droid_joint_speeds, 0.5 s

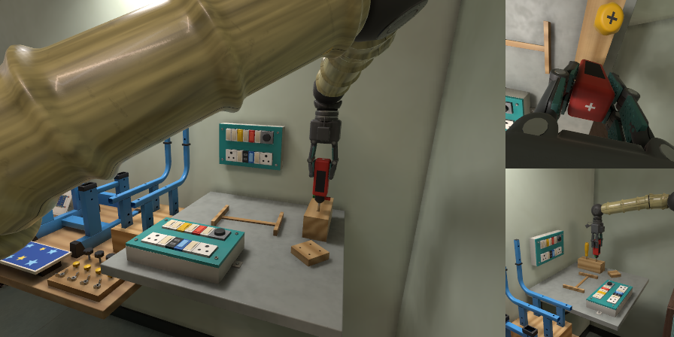R joints 129 38 40 77 -56 -78 14, 867 -380 197, -1 -2 -100, 14 -99 1, 42. Torso joints 583. Base. Camera 103 -576 394, 84 48 -25, 50 -87 3

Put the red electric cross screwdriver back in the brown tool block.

[-0.01, 0.00, -0.01, 0.00, 0.00, 0.02, 0.00, 0.70, 0.000, 0.000, 0.000, 0.000]
